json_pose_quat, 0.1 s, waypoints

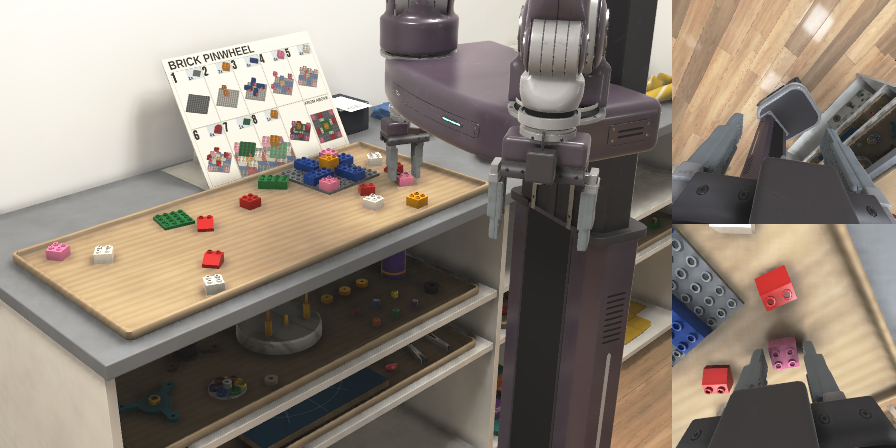R -87 -494 32, 0 0 -100, -99 11 0, 44. L 186 336 281, 1 1 -100, 71 -71 0, 94. Base. Camera 832 1162 742, -38 -83 -40, -91 42 -1
{"right": {"position": [-0.087, -0.494, 0.032], "rotation": [0.001, 0.666, -0.746, 0.002], "gripper": 0.044}, "left": {"position": [0.186, 0.336, 0.281], "rotation": [0.002, -0.924, -0.383, -0.005], "gripper": 0.094}, "base": [0.000, 0.000, 0.000]}

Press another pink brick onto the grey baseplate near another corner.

{"right": {"position": [-0.087, -0.494, 0.028], "rotation": [0.002, 0.666, -0.746, 0.003]}, "left": {"position": [0.186, 0.337, 0.281], "rotation": [0.001, -0.925, -0.379, -0.006]}}
